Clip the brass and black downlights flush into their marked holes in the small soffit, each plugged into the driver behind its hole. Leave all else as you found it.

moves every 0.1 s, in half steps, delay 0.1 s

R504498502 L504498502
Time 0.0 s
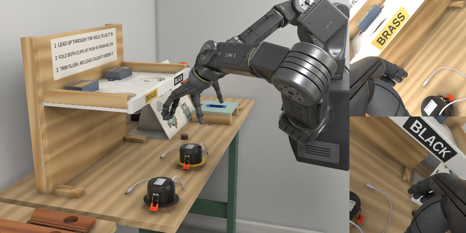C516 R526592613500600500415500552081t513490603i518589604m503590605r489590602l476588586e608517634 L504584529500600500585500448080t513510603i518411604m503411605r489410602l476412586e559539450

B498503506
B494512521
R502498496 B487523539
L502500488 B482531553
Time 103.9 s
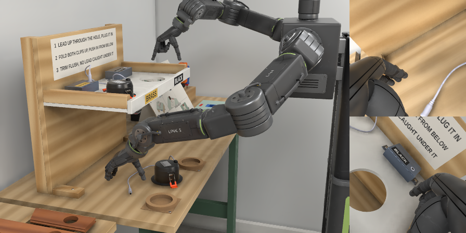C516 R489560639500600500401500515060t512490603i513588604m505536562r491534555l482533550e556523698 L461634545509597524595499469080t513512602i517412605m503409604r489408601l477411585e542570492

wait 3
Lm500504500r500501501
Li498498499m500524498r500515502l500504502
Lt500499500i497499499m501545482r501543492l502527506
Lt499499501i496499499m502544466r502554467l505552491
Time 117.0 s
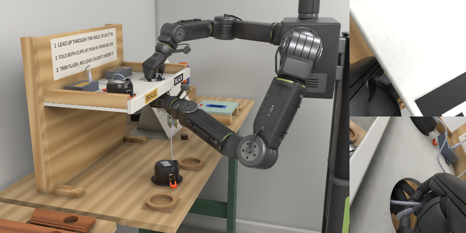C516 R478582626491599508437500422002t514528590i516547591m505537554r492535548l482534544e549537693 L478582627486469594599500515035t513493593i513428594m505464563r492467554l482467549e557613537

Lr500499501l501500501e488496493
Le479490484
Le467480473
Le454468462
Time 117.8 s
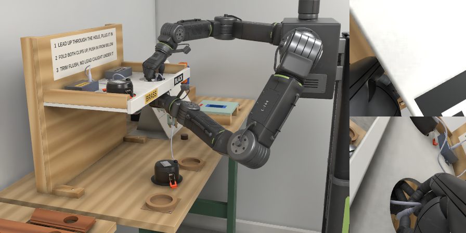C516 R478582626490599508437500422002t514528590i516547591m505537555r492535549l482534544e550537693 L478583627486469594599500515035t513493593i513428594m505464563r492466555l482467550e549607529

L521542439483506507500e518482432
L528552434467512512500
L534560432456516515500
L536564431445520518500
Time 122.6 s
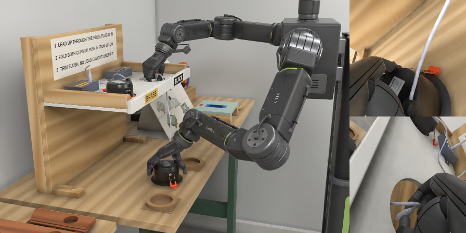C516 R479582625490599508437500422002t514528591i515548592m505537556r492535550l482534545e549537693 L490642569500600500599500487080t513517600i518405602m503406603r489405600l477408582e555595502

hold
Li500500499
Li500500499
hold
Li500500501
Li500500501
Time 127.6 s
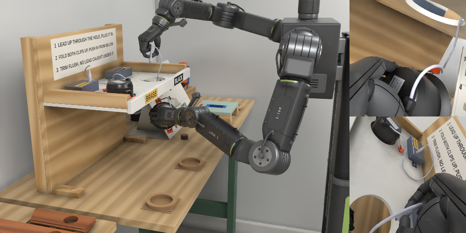C516 R474555628493600506424499435002t514528591i515548592m505537556r492535550l482534545e550524690 L488608625491532594599516504077t512502604i518411603m503415605r489418602l477417588e565614531

R447416531493552501500t502504499i501495497 L513486527
R436450539491554500500t501505498i501495497m500500499r500500499l500500499
R431480545491556500500i501495497m500500498r499500498e483484450 L504498502t503466499i498519504m501516500
R431518545493558501500t500506497i501494496m500500498l500500498
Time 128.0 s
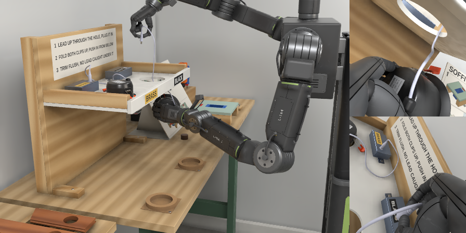C516 R466540632495600504408497460001t515528591i515547592m505537556r492535550l482534545e548516682 L490604632490513599598517508077t512502604i518411603m503415605r489418602l477417588e569617538

R438546544493558501500t501507497i501493496m500500498r500501498l500501499
R448572538496554500500l500501499
R458588532496546500500
R473594522497532501500
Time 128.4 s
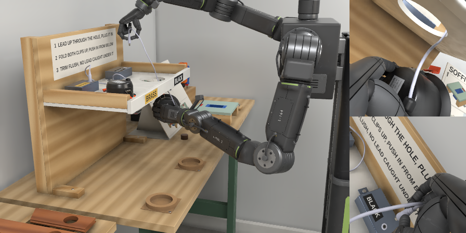C516 R455545639497600500400497491001t515529590i515547592m505537553r492536547l482535543e545517676 L490604632490513599598517508077t513502604i518411603m503415606r489418602l477417588e569617538

R487590511497520501500
R497564505t501505498i501494497
Rt501503499i501496498
Rt500502499i500497498m500500501r500499501l500499501
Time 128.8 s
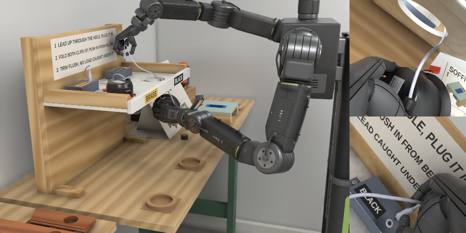C516 R451560642498600499400498506001t515529590i515547592m505537553r492536547l482535543e543524676 L490604632490513599598517508077t513502604i518411603m503415606r489418602l477417588e569617538

Ri501497498m500500502r500499502
Rl501499502
Rm500500502
hold
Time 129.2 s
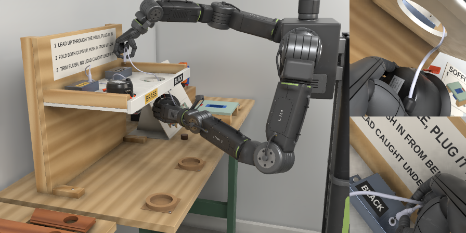C516 R451561642497600499400497506002t515528590i516547592m505537555r492535549l482534544e543524676 L490604632490513599598517508077t513502604i518411603m503415606r489418602l477417588e569617538

Li499518504r500502501
R504500500
R504504500 Lr501503501
R506508501 Lr501505501
R507510499
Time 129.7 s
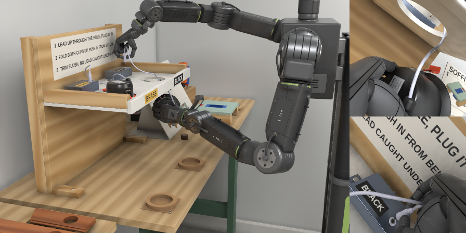C516 R451561642497600499400497506002t515528590i516547592m505537556r492535549l482534545e543524676 L490604632490513599598517508077t513502604i518411603m503416606r489418603l477417588e569617538

R506510501
hold
R504504502
R502504501
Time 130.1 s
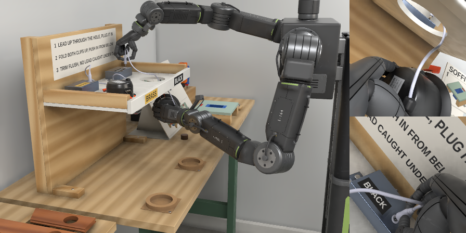C516 R451563642497600499400497506002t515528590i516547592m505537556r492535549l482534545e543525677 L490604632490513599598517508077t513503604i518411603m503416606r489419603l477417588e569617538

R501504503
hold
R502502501
R503502499
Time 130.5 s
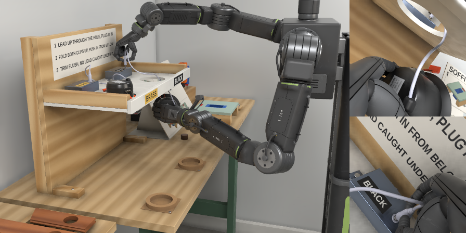C516 R451564643497600499400497506002t515528590i516547592m505537556r492535549l482534545e543526677 L490604632490513599598517508077t513503604i518411603m503416606r489419603l477417588e569617538

R503504499e500498496
R504504500
R504504500
hold
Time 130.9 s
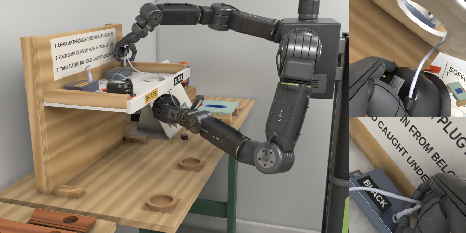C516 R451565643497600499400497506002t515528590i516547591m505537556r492535549l482534545e543525677 L490604632490513599598517508077t513503604i518411603m503416606r489419603l477417588e569617538

hold
Rt501504499
Ri500496498m500500499 Lt500466499i499517503r500503500
Rt501505498i500495498r500500499l500501499
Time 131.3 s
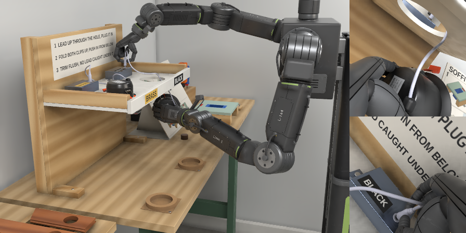C516 R451565643497600499400497506002t515528590i516547591m505537556r492535549l482534545e543525677 L490604632490513599598517508077t513503604i518411603m503416606r489419603l477417588e569617538

Rt501508497i501493497
Rt502514493i503487492 Lr501505500
Rt502520489i504482487m500500499
Rt503519489r499501499l500500499
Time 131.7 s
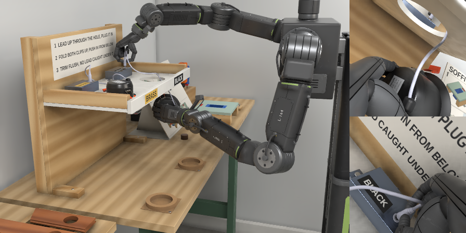C516 R451565643497600499400497506001t515529590i515548591m505537555r492535549l482535544e543525677 L490604632490513599598517508075t512502604i518413604m503415606r489419603l477417588e569617538

Ri505481486m500501498 Li499514503r500502500
R503504499t503519488
R503506499r500500499
R503510499
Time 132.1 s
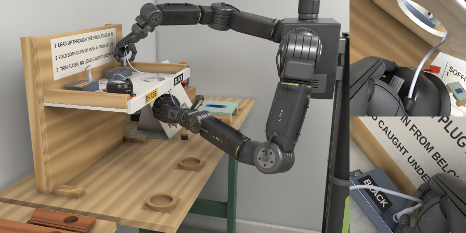C516 R451565643497600499400497506001t515530590i515548592m505538553r491536548l482535543e543525677 L490604632490513599598517508075t512502604i518413604m503415606r489418602l477417588e569617538

R504514500
R503516499
R503520499
R503520499
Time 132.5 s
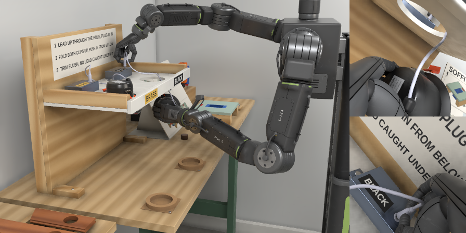C516 R451566643497600499400497506001t515530590i515548592m505538553r491536547l482535543e543526677 L491604632490513599598517508075t512502604i518413604m503415606r489418602l477417588e569617538

R503522499
R503522499
R503518499
hold
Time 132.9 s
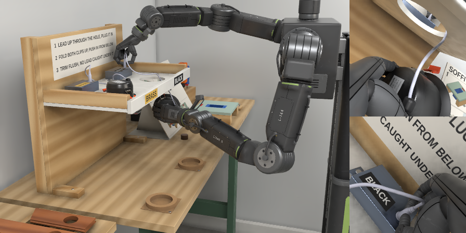C516 R451567643497600498400497506001t515530590i515548591m505538553r491536547l482535543e543526677 L490604632490513599598517508075t512502604i518413604m503415606r489418602l477417588e569617538

hold
hold
R503508499500500500500t501515492i503485491
R503500499t500505498i501494498
Rt500499500i500500501
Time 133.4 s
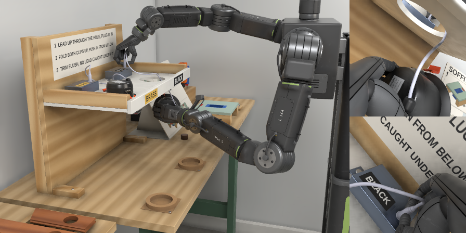C516 R451567643497600498400497506001t515530589i515548591m505538553r491536547l482535543e543527677 L491604632490513599598517508075t512502604i518413604m503415606r489418602l477417588e569617538

R502494501t500498500i500501500
R505470503t500498500i500502500
R509442505501498503500t500498500i500503500
R522418509499494506500t500494500i499507500m500500501r500499501l500500501 Lt502467499i499513503m500517500r501503501
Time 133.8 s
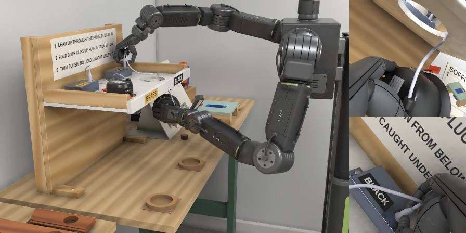C516 R451565643497600498400497506004t515527590i515550592m505538553r491536547l482535543e543526677 L490604632490513599598517508075t512502604i518413604m503415606r489418602l477417588e569617538

R540410514497488510500t499490501i499510500m500499504r500499504l500499503e531460544
R567410519494478515500t499492502i499508500m500500505r500499503e553460580 Lr501504501
R590418523491468520500t499496501i499505500m500500505r500499505l501499504 Lr501506501
R611440509488460527500m500500505
